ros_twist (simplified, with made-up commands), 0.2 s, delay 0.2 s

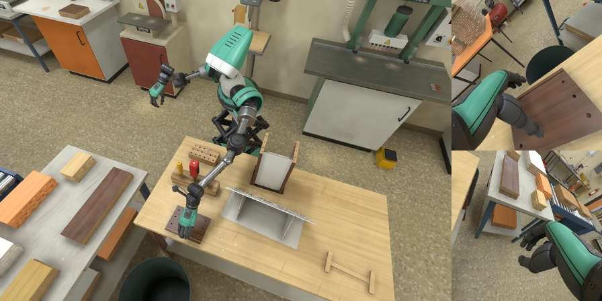R 537 -82 225, 4 0 -100, 95 31 3, 16, tips 15 31 125, 24 62 126, 6 62 125, -10 40 66, -21 39 59. L 651 643 60, 0 -1 -100, -75 -66 1, 96, tips 15 12 123, 21 -106 124, 4 -106 125, -12 -107 121, -28 -105 102. Base. Camera 684 1072 1209, -29 -53 -80, -89 45 3

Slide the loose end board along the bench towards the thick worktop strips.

right_twist: {linear: {x: 0.000, y: 0.000, z: 0.000}, angular: {x: 0.00, y: 0.00, z: 0.00}}
right_gripper: {position: 0.016}
right_thumb: {thumb_x: 0.000, thumb_y: 0.000, thumb_z: 0.000}
right_index: {index_x: 0.000, index_y: 0.000, index_z: 0.000}
right_middle: {middle_x: 0.000, middle_y: 0.000, middle_z: 0.000}
right_ring: {ring_x: 0.000, ring_y: 0.000, ring_z: 0.000}
right_little: {little_x: 0.000, little_y: 0.000, little_z: 0.000}
left_twist: {linear: {x: -0.085, y: 0.024, z: -0.046}, angular: {x: 0.04, y: -0.01, z: 0.00}}
left_gripper: {position: 0.096}
left_thumb: {thumb_x: 0.000, thumb_y: 0.000, thumb_z: 0.000}
left_index: {index_x: 0.000, index_y: 0.000, index_z: 0.000}
left_middle: {middle_x: 0.000, middle_y: 0.000, middle_z: 0.000}
left_ring: {ring_x: 0.000, ring_y: 0.000, ring_z: 0.000}
left_little: {little_x: 0.000, little_y: 0.000, little_z: 0.000}
cmd_vel: {linear: {x: 0.000, y: 0.000}, angular: {z: 0.00}}
